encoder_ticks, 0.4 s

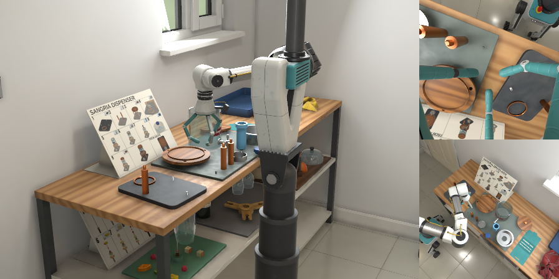R joints 57 71 -71 129 74 -86 -21, 437 -321 124, 0 1 -100, 22 98 1, 42, tips 0 -27 168, 24 13 167, -24 14 168. Torso joints 453. Base. Camera -539 1436 846, 45 -83 -32, -88 -48 -1
2700,2859,1235,3511,2887,1068,1806,42,0,-27,168,24,13,167,-24,14,168,453,0,0,2048

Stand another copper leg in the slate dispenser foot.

2677,2994,1233,3510,2917,1143,1160,42,0,-28,167,24,13,167,-24,14,168,453,0,0,2048
